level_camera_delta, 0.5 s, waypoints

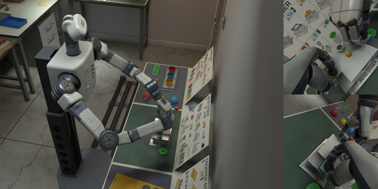R 131 1306 1192, 0 100 0, -1 0 100, 32, tips 15 24 124, 24 70 125, 6 70 125, -10 41 63, -21 39 58. L 158 1304 1325, -1 100 -1, -85 0 53, 31, tips 15 -24 124, 24 -70 125, 6 -70 125, -10 -40 65, -22 -40 58. Base. Camera 1405, 1 64 77, 100 -2 0

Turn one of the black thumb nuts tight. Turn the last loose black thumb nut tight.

R500499500500459500480t500508500i500492500m500492500r500500503l500500501 L500499500501459500479t500490500i500510500m501511500r500500501l501500501 B500500500
